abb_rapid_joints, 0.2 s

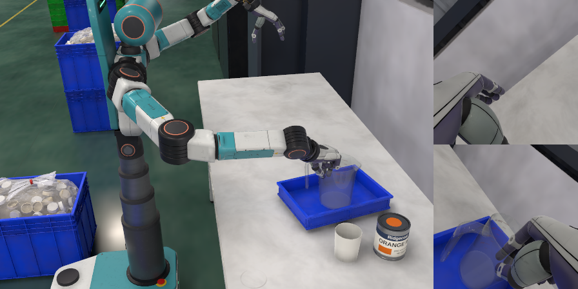R joints 71 66 -68 68 114 -47 -44, 635 -434 144, 20 12 -97, 83 50 23, 0, tips 14 41 123, 23 56 121, 5 55 123, -8 29 64, -17 31 56. L joints 100 45 -62 98 69 -98 46, 577 198 394, 0 0 -100, -100 0 0, 93, tips 15 10 122, 21 -103 119, 4 -105 123, -13 -106 119, -28 -102 98. Torso joints 380. Camera 237 -1602 895, 6 88 -47, 100 -8 -4
T_ROB_R: MoveAbsJ [71.3,65.7,-67.6,68.1,113.5,-46.5,-44.3], vmax, fine, tool0;
T_ROB_R: g_MoveTo 0.0;
T_ROB_R: Set_thumb [14.4,40.9,122.7];
T_ROB_R: Set_index [23.4,55.9,121.4];
T_ROB_R: Set_middle [5.3,55.3,122.6];
T_ROB_R: Set_ring [-7.7,28.5,64.1];
T_ROB_R: Set_little [-16.9,31.4,56.2];
T_ROB_L: MoveAbsJ [99.9,45.2,-61.7,98.0,69.3,-97.6,46.0], vmax, fine, tool0;
T_ROB_L: g_MoveTo 93.1;
T_ROB_L: Set_thumb [15.0,9.7,122.0];
T_ROB_L: Set_index [21.2,-103.4,119.1];
T_ROB_L: Set_middle [4.0,-104.9,122.9];
T_ROB_L: Set_ring [-12.5,-105.6,119.4];
T_ROB_L: Set_little [-28.3,-101.5,98.4];
Set_torso [380.2];

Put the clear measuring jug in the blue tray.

T_ROB_R: MoveAbsJ [71.2,65.8,-67.6,68.3,113.6,-46.4,-44.3], vmax, fine, tool0;
T_ROB_R: Set_thumb [14.5,40.9,122.1];
T_ROB_R: Set_index [23.9,56.5,121.3];
T_ROB_R: Set_middle [4.3,55.5,122.5];
T_ROB_R: Set_ring [-7.8,28.5,64.0];
T_ROB_R: Set_little [-16.5,31.4,56.9];
